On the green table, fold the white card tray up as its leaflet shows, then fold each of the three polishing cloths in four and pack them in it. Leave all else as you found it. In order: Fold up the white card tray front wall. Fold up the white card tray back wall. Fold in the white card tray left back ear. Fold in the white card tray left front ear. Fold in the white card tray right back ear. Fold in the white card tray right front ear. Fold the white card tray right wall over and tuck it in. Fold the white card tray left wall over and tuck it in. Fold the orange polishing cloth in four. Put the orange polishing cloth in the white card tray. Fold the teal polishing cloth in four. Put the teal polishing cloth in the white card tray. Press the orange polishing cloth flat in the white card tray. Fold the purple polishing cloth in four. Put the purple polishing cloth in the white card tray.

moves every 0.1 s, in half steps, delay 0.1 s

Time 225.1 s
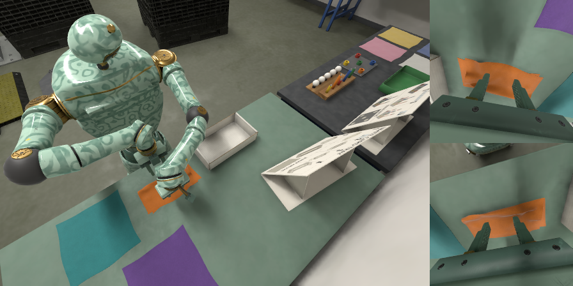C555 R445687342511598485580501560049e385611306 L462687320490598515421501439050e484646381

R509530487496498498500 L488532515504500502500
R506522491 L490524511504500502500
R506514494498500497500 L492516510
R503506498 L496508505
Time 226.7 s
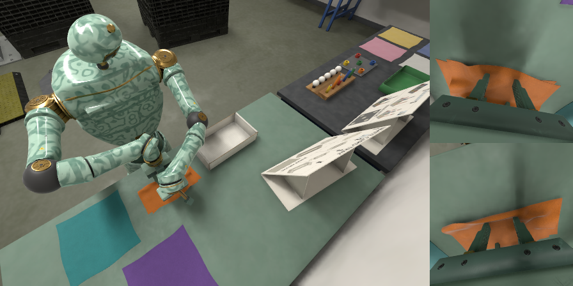C555 R448702338514597482580500561049e387621305 L458702324486597518421500439050e483657384

hold
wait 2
L499502503
R497502499
L498504501
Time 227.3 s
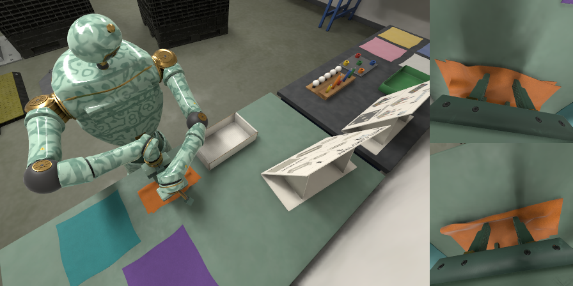C555 R448702338514597482579499561049e387622305 L458703324487597518420500439050e483657384

R499504498
hold
R500502500
L499506503
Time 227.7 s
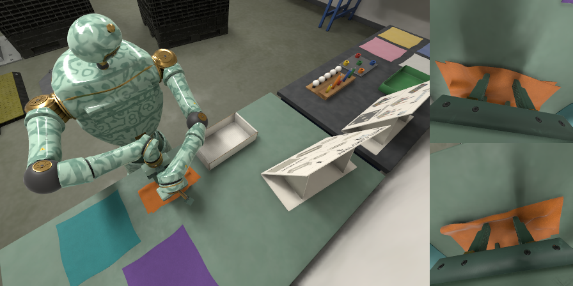C555 R448703338514597482580500561049e387622305 L458703324487598518420500439050e483657384

R500502500
R500504500 L500504500
R498504501500500500491 L498504501502500499490
L499504503502500499490
hold
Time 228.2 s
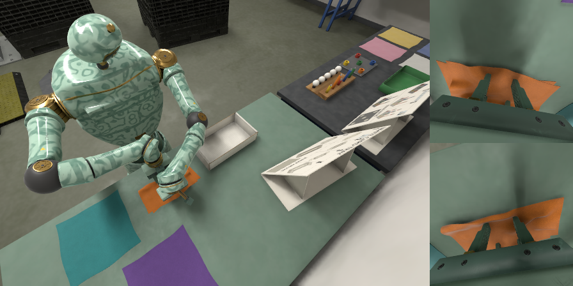C555 R448703338514597482580500561049e387622305 L458703324487598518420500439040e483657384

R500504500 L501506502500500500504
hold
hold
R500504500500500500496 L500504500502500499490
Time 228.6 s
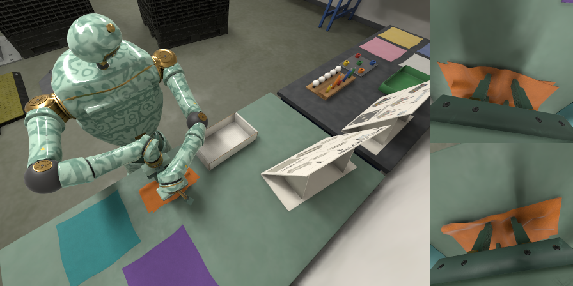C555 R448703338514597482580500561041e387623305 L458703324487598517420500439044e483657384

L500504500502500499490
hold
L501506502500500500504
R500504500500500500492 L501506502500500500497
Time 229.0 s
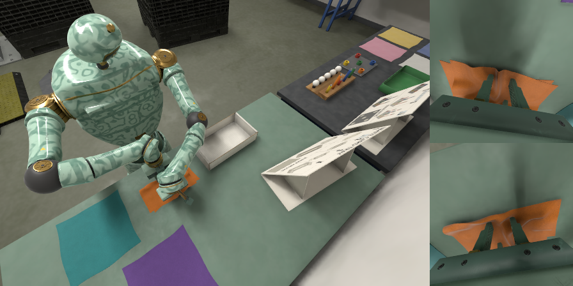C555 R448703338514597482579500561037e388622305 L458703324487598518420500440034e483657384

hold
hold
hold
R500504500501500502494 L501504502502500499491
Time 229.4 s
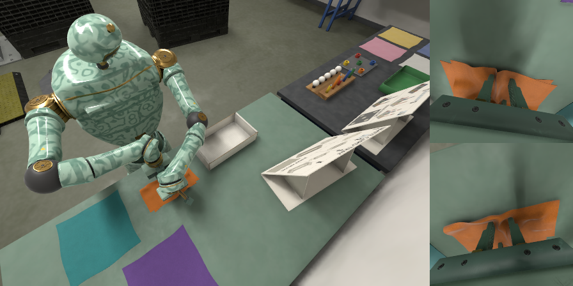C555 R448703338514597482579500561030e388622305 L458703324487598517420500440032e483657384

hold
R500504500500500500493 L500506500500500500496
hold
R497504499500500500494 L501506502500500500492
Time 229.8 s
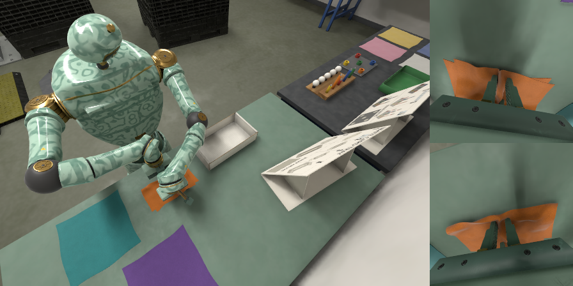C555 R448703338514597482579500561018e388623305 L458703324487598517420500440019e483657384

hold
R500504500500500500495 L501506502502498499495
R500506500
L500504500500500500495
